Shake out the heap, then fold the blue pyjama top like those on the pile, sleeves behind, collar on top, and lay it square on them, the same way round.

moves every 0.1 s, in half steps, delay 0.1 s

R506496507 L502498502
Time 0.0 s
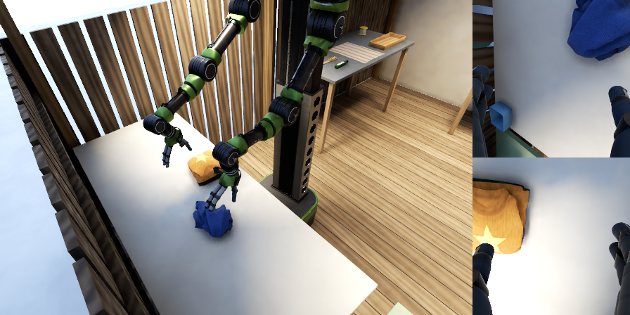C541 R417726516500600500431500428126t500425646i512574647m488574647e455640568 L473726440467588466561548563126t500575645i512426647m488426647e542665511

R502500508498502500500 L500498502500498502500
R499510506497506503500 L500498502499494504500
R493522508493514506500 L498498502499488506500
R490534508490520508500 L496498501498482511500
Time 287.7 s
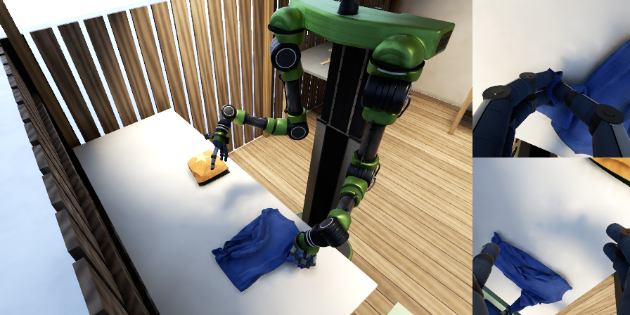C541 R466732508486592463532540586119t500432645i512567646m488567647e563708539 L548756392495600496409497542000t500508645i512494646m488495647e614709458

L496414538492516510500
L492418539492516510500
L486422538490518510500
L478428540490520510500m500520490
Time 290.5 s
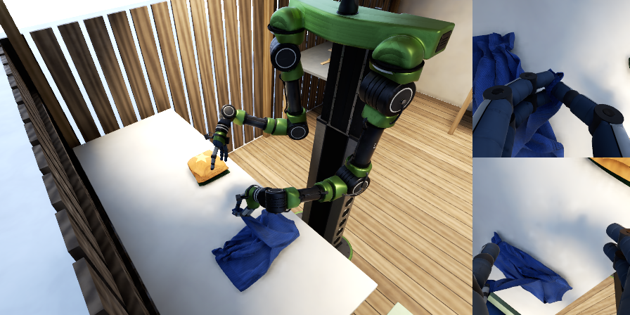C541 R466732508486592463532540586119t500432645i512567646m488567647e563708539 L488739440443581513482473594000t500508645i512494646m488495647e602709449

L453566498508516509500
L458566493506514509500
L463564488506514507500
L471556488504512507500
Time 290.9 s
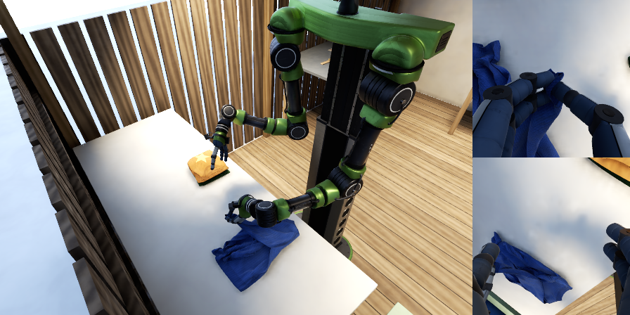C541 R466732508486592463532540586119t500432645i512567646m488567647e563708539 L480749440441578521492468594000t500508645i512494646m488495647e594708446

L479544488503508505500
L488528492
hold
L500504500500502500500
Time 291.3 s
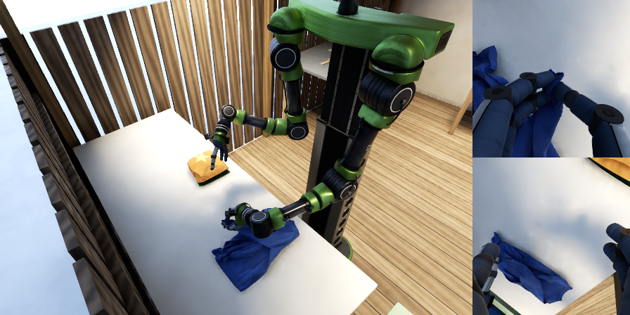C541 R466732508486592463532540586119t500432645i512567646m488567647e564708539 L476756438440576525497466594000t500508645i512494646m488495647e588707443

hold
hold
L502498500500500500500
hold
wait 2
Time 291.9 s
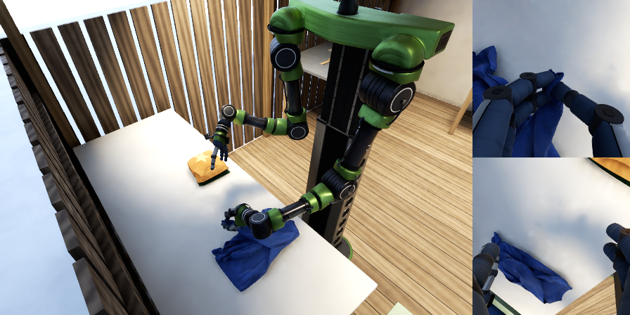C541 R466732508486592463532540586119t500432645i512567646m488567647e564708539 L476756438440576526497466594000t500508645i512494646m488495647e588706442

L502498500
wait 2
L498500502
L495500507502502500500
L488502513502504502500
L483502518502506502500
L480504523502508502500
